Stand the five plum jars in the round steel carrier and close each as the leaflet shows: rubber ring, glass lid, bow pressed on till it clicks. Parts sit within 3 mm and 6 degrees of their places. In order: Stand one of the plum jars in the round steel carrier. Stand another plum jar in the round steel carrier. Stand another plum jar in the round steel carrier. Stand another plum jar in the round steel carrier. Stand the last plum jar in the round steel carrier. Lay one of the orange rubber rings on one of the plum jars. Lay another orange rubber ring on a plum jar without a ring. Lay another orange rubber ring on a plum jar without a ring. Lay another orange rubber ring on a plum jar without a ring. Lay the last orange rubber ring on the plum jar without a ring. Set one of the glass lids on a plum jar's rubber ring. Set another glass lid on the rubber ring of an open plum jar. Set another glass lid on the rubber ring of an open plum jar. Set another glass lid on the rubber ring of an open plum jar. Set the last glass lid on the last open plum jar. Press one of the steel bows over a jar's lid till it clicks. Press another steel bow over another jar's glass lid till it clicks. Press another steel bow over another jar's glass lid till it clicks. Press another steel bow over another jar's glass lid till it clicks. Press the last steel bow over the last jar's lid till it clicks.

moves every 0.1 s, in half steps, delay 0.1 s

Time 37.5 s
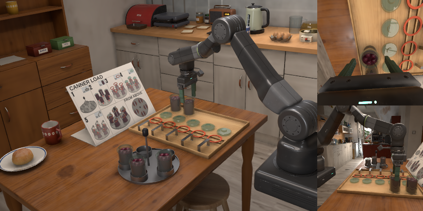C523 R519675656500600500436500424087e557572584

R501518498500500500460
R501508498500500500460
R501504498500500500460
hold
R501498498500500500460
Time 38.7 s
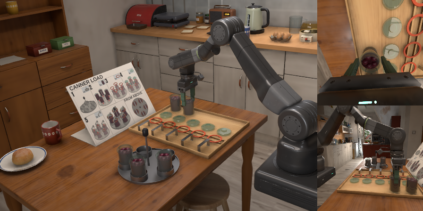C523 R519679656500600500436500423066e556574585

R500476496500500500500
R496454489
R482442470
R469448447
R452464420
R441482400
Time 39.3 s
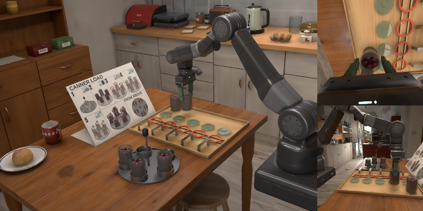C523 R516669650500600500436500424066e557568579

R437490389
R437492389
R437492389
R437492389
R436490391
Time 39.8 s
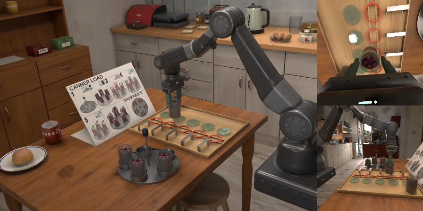C523 R499666622500600500436500424066e552561562

R436490391
R437492389
R437492389
R438492392
R437492394
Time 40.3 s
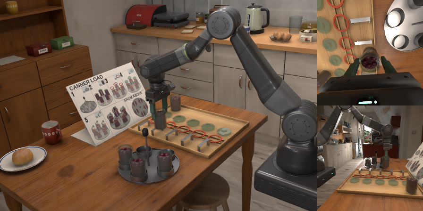C523 R482665593500600500436500424066e546558547

R440492397
R446496404
R459510425
R472524450
R487530475
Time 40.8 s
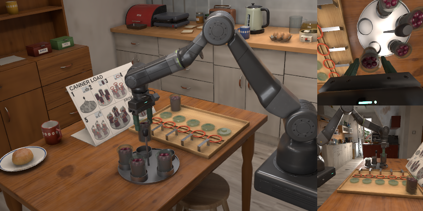C523 R466665567500600500436500424066e540560535

R498526490
R503514499
hold
hold
hold
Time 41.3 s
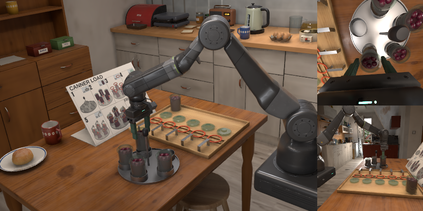C523 R464671564500600500436500424066e537563534

hold
R504496502
R505496504
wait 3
R503508499
R503520499
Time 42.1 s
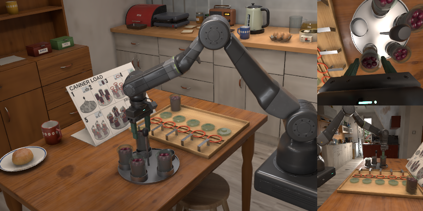C523 R465671565500600500436500424066e537563534

R503526499
R503522499
R502520501
R504518502
R504512502
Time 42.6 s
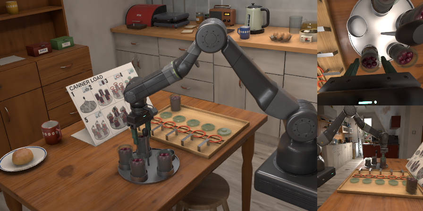C523 R465678564500600500436500423066e534565534

R503502499
hold
hold
R502498501500500500521
hold
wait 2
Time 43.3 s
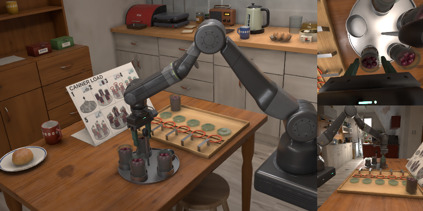C523 R465679564500600500436500423066e534566534

hold
hold
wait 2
R504472502
R506442507
R513418530500498500500
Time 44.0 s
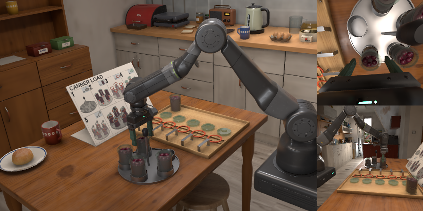C523 R465676565500600500436500423087e534566534

R522416555500496500500
R532440586500492500500
R542468608500486500500
R545490620500482500500
R547496621500480500500
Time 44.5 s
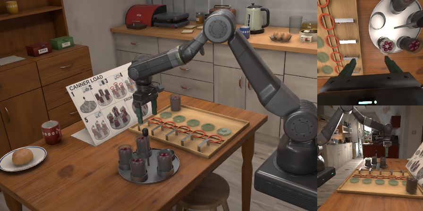C523 R472661585500600500442500419087e543560541

R545500620500478500500
R545500620500476500500
R545500620502474501500
R545500620502474501500
R546500619503474499500
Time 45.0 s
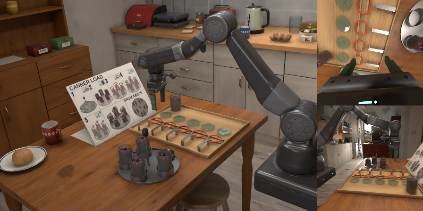C523 R484661618500600499461499408087e545564558

R545500620501476498500
R545500620500476500500
R545500620502478501500
R546500619502480501500
R543502615502482501500
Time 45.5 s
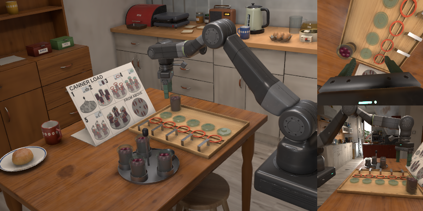C523 R496661650500600500483500402087e547574576

R537510599500488500500
R528518576500492500500
R516526542
R508528517
R502518501
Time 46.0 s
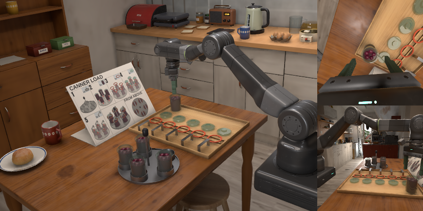C523 R503666671500600499491499400087e548589592

hold
hold
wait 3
R500498496
R498498495
hold
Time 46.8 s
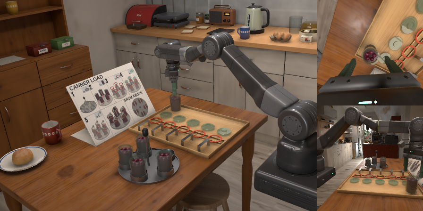C523 R503668671500600499491499400087e548590592

hold
hold
R501516498
R502532496
R500540496
R499536497
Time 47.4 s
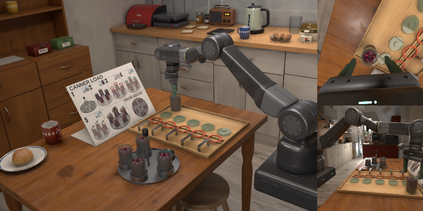C523 R503672670500600499491499400087e548591592

R499528497
R501518498502500501460
R501508498502500501460
R501504498500500500460
R501500498500500500460
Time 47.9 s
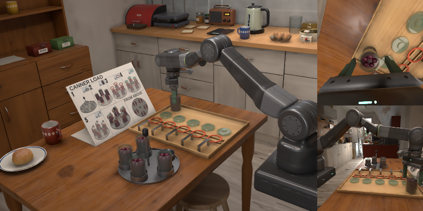C523 R503678670500600500491500400084e547593593

R502500496500500500460
R501500498500500500490
R501500498500500500490
R501500498500500500490
hold
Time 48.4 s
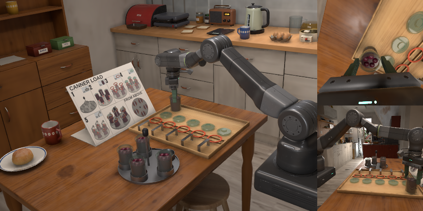C523 R503678670500600500491500400066e547593593

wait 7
R501476494
R500452485
R496438459
R490446428
R487464396
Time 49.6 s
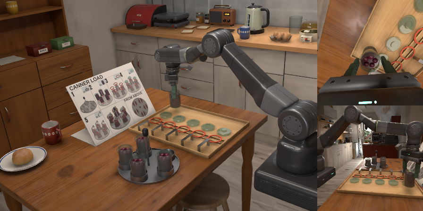C523 R502670664500600500491500400066e548587590

R485482375
R484490366
R483492364
R485490365
R485490365
